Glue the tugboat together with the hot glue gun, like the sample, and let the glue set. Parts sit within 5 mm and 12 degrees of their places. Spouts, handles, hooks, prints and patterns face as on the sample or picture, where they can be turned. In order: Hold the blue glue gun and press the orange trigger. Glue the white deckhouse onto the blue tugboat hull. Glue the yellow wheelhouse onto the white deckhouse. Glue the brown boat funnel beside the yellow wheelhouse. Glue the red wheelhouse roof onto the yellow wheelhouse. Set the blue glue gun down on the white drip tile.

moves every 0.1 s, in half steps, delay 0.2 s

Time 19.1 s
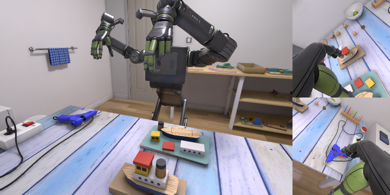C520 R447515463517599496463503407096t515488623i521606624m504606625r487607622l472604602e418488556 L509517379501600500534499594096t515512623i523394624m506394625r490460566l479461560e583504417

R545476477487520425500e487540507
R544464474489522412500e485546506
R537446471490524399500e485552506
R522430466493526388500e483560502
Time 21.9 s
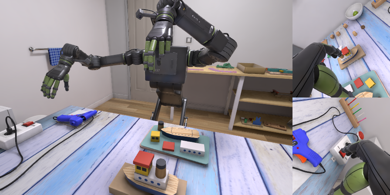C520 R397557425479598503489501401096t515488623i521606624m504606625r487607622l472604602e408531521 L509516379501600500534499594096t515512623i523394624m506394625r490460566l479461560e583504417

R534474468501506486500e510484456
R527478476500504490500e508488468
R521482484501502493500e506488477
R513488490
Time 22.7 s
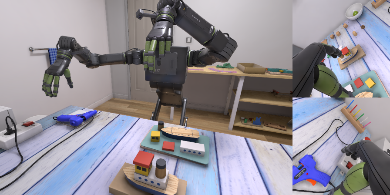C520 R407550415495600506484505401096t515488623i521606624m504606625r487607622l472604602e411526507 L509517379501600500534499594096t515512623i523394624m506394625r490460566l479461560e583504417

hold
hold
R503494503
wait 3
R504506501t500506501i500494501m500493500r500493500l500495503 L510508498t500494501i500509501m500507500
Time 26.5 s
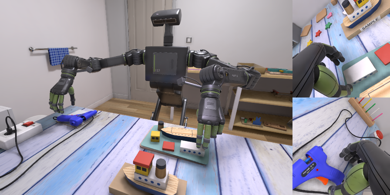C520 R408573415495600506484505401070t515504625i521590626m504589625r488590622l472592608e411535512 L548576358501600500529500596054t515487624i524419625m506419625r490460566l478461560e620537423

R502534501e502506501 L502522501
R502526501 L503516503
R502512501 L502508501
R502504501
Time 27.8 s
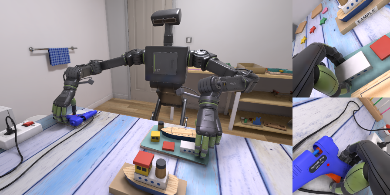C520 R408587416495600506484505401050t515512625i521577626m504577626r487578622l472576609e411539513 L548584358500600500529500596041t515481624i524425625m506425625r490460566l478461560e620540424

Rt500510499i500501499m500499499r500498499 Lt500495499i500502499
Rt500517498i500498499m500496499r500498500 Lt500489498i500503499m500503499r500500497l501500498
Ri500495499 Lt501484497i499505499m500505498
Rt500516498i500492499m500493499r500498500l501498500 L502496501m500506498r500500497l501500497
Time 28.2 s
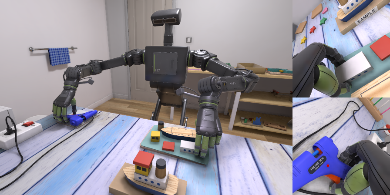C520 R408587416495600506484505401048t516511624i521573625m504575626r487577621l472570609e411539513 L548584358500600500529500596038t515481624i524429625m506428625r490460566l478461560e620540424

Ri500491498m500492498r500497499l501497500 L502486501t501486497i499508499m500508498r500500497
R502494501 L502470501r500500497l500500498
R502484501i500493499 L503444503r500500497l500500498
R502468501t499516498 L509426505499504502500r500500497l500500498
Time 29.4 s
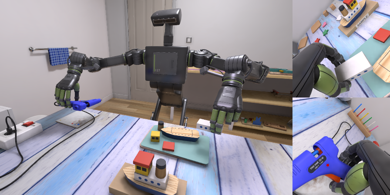C520 R418565412492600495489494401044t516513624i521572625m504574625r487576621l473569609e411534512 L564566363500600500558500581035t515479624i524428626m506428625r490459557l479459552e636532431

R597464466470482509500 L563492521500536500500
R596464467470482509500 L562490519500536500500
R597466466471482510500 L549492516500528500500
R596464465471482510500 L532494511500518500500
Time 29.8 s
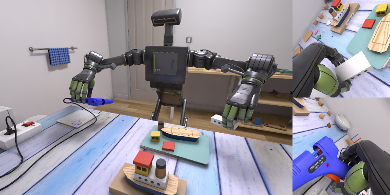C520 R438557403486595471503471404044t516513624i521572625m504574625r487576621l473569609e412536507 L578564367500600500578500563035t516479624i524428626m506428625r490457555l478458551e644530438

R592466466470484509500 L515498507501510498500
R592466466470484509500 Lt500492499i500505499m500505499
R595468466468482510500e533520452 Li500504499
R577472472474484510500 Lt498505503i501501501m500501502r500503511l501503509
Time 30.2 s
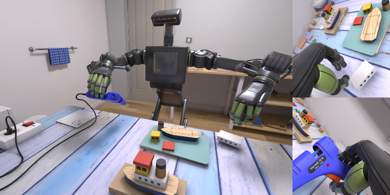C520 R459550394484585449518452414044t516513624i521571625m504574625r487576621l473569609e417541498 L586564369500600500587500550016t517466622i523435624m506435623r490457555l478458550e647530441

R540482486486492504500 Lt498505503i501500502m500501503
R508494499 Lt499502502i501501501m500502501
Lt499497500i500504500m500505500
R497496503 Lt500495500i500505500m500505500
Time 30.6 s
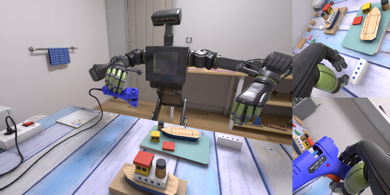C520 R475544387485573434530439426044t516513624i521571625m504574625r487576621l473569609e423544490 L586564369500600500587500550015t516468624i524437625m506437625r490460564l479461557e647530441

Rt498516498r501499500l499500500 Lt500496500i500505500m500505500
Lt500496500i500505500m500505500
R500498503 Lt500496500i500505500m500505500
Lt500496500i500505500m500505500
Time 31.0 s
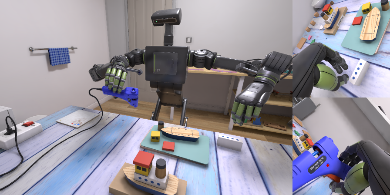C520 R475544387486573434529439426044t516513624i521571625m504574625r487576621l473569610e423544490 L586564369500600500587500550006t515464624i524443626m506443625r490460566l479461559e647530441

Lt500507500i500496500m500492500
L497500503501494498500t500520500i500480500m500479500
L496506502503488497500t500522500
Rt500516498i499494499m501494499l500498500 L493510502504480495500i500483500m500485500
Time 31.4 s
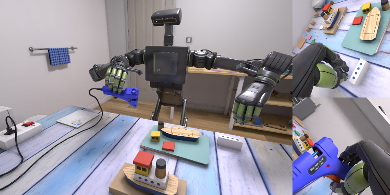C520 R475544387486573434529439426044t515513624i521571625m504574625r488576621l472570610e423544490 L586564369500600500587500550000t515461624i524447626m506447625r490460566l479461559e647530441

L490516502508472494500
L487518503509468492500
L489518501509468492500
L489518501508468491500
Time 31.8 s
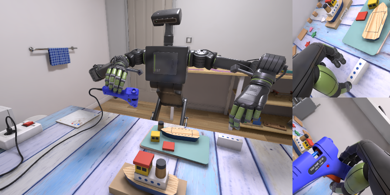C520 R475544387486573434529439426044t515513624i521571625m504574626r488576621l472569610e423544490 L585567369503600505578495562043t515482624i524425626m506425626r490460566l479461559e647530440

L490518502508468491500
L490518502508468494500
L489518504508470494500
L492514504505476494500
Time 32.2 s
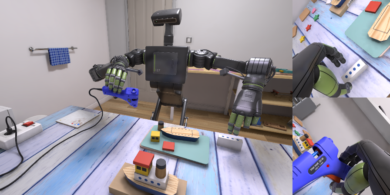C520 R475544387486573434529439426044t515513624i521571625m504573626r488576621l472569610e423544490 L583571369508599512560486579045t515483624i524424626m506424626r490460566l479461559e644531438

L494506501504484495500
L497502500
hold
hold
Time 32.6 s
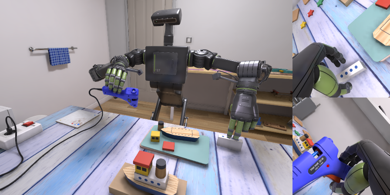C520 R475544387486573434529439426044t515513624i521571625m504573626r488576621l472569610e423544489 L581574369509598518544480587045t515483624i524424626m506424626r490460566l479461559e641532436

hold
L499506504
L499516504
Rt501516498r499499500 L499526502
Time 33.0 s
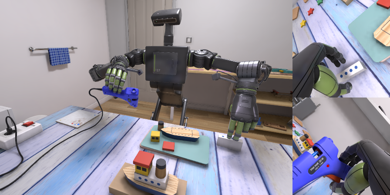C520 R475544387486573434529439426044t515513624i521571625m504573626r488576621l472569610e423544489 L581575369509598519544479588045t515483624i524424626m506424626r490460566l479461559e641532435

L499530502
L497526503
L497520503
hold
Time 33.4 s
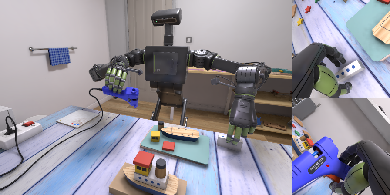C520 R475544387486573434529439426044t516513624i521571625m504573626r487576621l472569610e423544489 L581580369509598519544479587045t515483624i524424626m506424626r490460566l479461559e641534436

hold
hold
hold
L499498502t500494500i500506500m500505500
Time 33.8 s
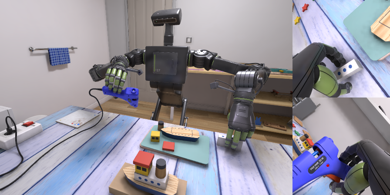C520 R475544387486573434529439426044t516513624i521571625m504573626r487576621l472569610e423544489 L581583370509598519544479587045t515483624i524424626m506424626r490460566l479461559e641535436

hold
Lt500495500i499507500m500505500
Lt500496500i499507500m500506500
Lt500496500i500507500m500505500
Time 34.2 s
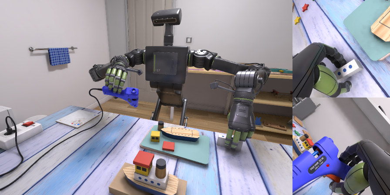C520 R475544387486573434529439426044t516513624i521571625m504573626r487576621l472569610e423544489 L581583369509598518544479587036t515479624i524428626m506427626r490460566l479461559e641535436

Lt500496500i500507500m500506500
Lt500496500i500507500m500506500
Lt500496500i500507500m500506500
Lt499500500i500502499m500506500
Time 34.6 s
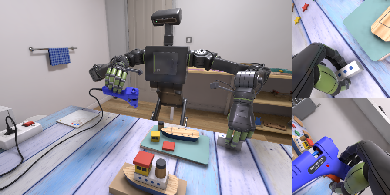C520 R475544387486573434529439426044t516513624i521571625m504573626r487576621l472569610e423544489 L581583369509598518544479587024t515474624i524436626m506434626r490460566l479461559e641535436

Lt500498500i500504499m500501500
Lt501492498i499505498m500502498r500500499
Lt501487497i499506498m500503498r500500497l500500498
L500496503t501485496i499507498m500505497l501500497
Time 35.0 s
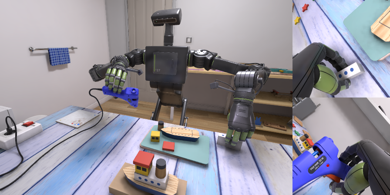C520 R475544387486573434529439426044t516513624i521571625m504573626r487576621l472569610e423544489 L581583369509598518544479587021t515475625i524440626m506439626r490460566l479461559e641535436

L500494503493498502500t501487497r500500497
Rt499516498i500494499m499494498r501498500l501499499 L503492503486496504500r500500497l501499497
L505490504478496511500t502488497r500500497
L505490504471496513500r500500497l500500498
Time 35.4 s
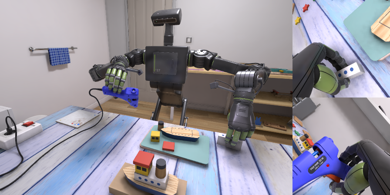C520 R475544387486573434529439426044t516513624i521571625m504573626r487576621l472569610e423544490 L581583370509598518544480588018t515473624i524440626m507438625r490460564l479461557e642535437

L506492505467494515500r500500497l500500498
L505494504466494516500
L505496504465494515500i498508497m499505498r500499497l500499498
L503498505465494515500
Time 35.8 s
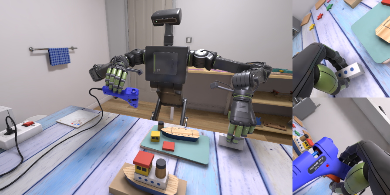C520 R475544387486573434530439426044t516513624i521571626m503573625r488576621l473569609e423544490 L582582369499600497541503591018t515473624i525440626m507438625r490460560l479460554e649533444

Rl500500501 L503500505466494513500
L503504505464494512500r499499499l500499499
L503506505464494512500
L503508505464494512500
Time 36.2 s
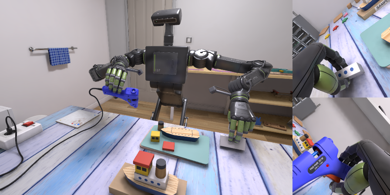C520 R475544387486573434529439426044t516513624i521571626m503573625r488576621l473569609e423544490 L583582369489595471535531588018t515473624i524440626m506438625r490459557l479459552e656532452

L503508503467494512500t502488497r500498499
L499508502474496510500
L499506502483498505500
L500502500493498502500
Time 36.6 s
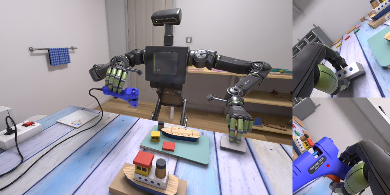C520 R475544387486573434529439426044t515513624i521571626m503573625r488576621l473569610e423544489 L583583369482583448527555579018t515472624i524440626m506439625r490458556l478458551e658534457

hold
hold
L500500500504500498500t502491498i499506498m500504499
L499498502508500496500t501497500i500502500m500501500
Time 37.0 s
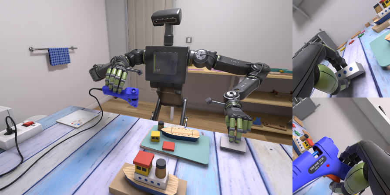C520 R475544387486573434529439426044t515513624i521571626m503573625r488576621l473569610e423544489 L583584369480579442525562575018t515472624i524440626m506439625r490457556l478458551e658536457

L499498502511498496500t500501500i500499500m500499500
L499500502512498494500t500503500i500497500m500497500
L499500502512500494500t500505500i500495500m500495500
L499496502514500496500t500516500i500481499m500482500r500502504l500501501
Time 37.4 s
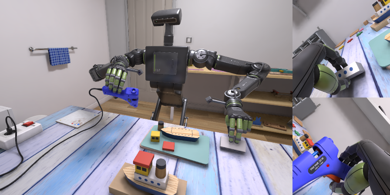C520 R475544387486573434529439426044t515513624i521571626m503573625r488576621l473569610e423544489 L583584369481582445526558578020t515473625i524439626m506438625r490457556l478458551e658535457

L500494500515500494500t500519500i499477499m500480500l501502505
Rt499516498m501494499r500499500l499499499 L500496500515500494500t500513499i499484499r500502507l500501504
L499496502518500494500m500494500r500500504l500501503
L499496502518500494500t500499500r500500504l500500502
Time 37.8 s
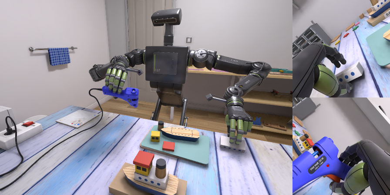C520 R475544387486573434529439426044t515513624i521571626m503573625r488576621l473569610e423544489 L583584369485588455528548583051t515488625i524422626m506421626r490459559l478460553e657534456

L497496503514500496500r500500502
L497498503510500498500r500500502l501500502
L499498502508500496500t500499500r500500502e495496491
L500496500508500496500l500500502
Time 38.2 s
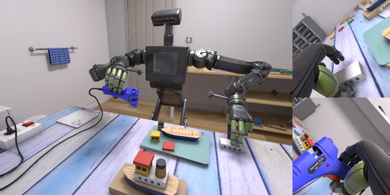C520 R475544387486573434529439426044t515513624i521571626m504573626r488576621l472569609e423544489 L583584369488593466530536588061t515492624i524415625m506416625r490459564l478460557e656533454

Lr500501501
hold
hold
L499500502504500498500l501501501
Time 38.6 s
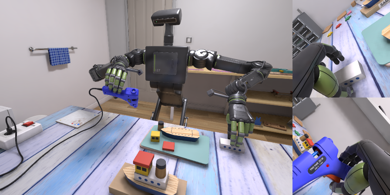C520 R475544387486573434529439426044t515513624i521571626m504573626r488576621l472569609e423544489 L583584369490595471531531590060t515491624i524415625m506416626r490459566l478460559e655533452

L498502499511502496500
L498504496518504494500
L497508495523506491500
L497510495527506489500
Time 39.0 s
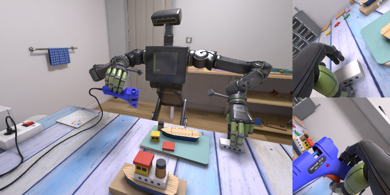C520 R475544387486573434529439426044t515513624i521571626m504573626r488576621l472569609e423544489 L583585369491596473531528591060t515491624i524415625m506416626r490460566l479461560e655533451

L495508496526506490500
Rm500494498l501499500 L497506497521504494500
L500502500514502496500
L499500502507502498500
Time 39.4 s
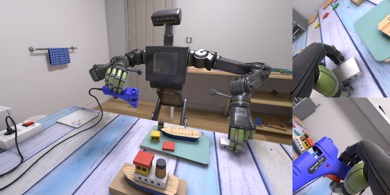C520 R475544387486573434529439426044t515513624i521571626m504573626r488576621l472569609e423544489 L583588369498600493537507593060t515491624i524415625m506416626r490460566l479461560e650535445

hold
hold
hold
Lt500495500i500505500m500505500
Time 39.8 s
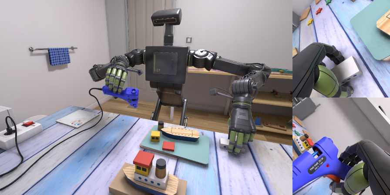C520 R475544387486573434529439426044t515513624i521571626m504573625r488576621l473569609e423544489 L583589369500600500538500592060t515491624i524415625m506416626r490460566l479461560e648535443

L500496503
Lt500495500i500505500m500505500
Lt500496500i500505500m500505500
Lt500496500i500505500m500505500
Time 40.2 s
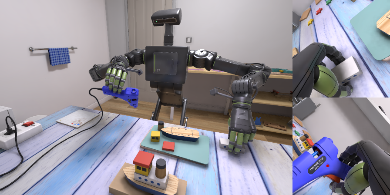C520 R475544387486573434529439426044t515513624i521571626m504573625r488576621l473569609e423544489 L583589369500600500538500592053t515487624i523419625m506419626r490460566l479461560e648535443

Lt500496500i500505500m500505500
Lt500496500i500504500m500505500
Lt500496500i500504500m500506500
Rr499498500l499500500 Lt500496500i500504500m500506500
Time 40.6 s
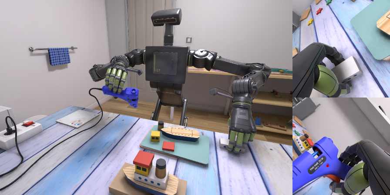C520 R475544387486573434529439426044t515513624i521571626m504573625r488576621l473569609e423544489 L583589369500600500538500592043t515483624i523425625m506425626r490460566l479461560e649535443

Lt500501500i500504500m500501500
Lt500498500i500501500m500502499
L499498502t500491498i500502499m500504498r500500498l500499499
Lt501485497i500504499m500507498r500500497l500500497
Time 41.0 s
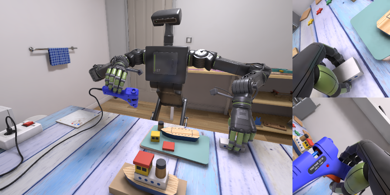C520 R475544387486573434529439426044t515513624i521571626m504573625r487576621l472569609e423544489 L583589369500600500538500592038t515482625i524429625m506429626r490460566l479461560e649535443

Lt501484497i499505499m500507498r500500497l501500497
R504494501497498500500 L499490502i499506499m500508497r500500497l501500497
R515490497493496502500 L500480503i499507499r500500497l501499497
R536484488489494504500 L500460503r500500497
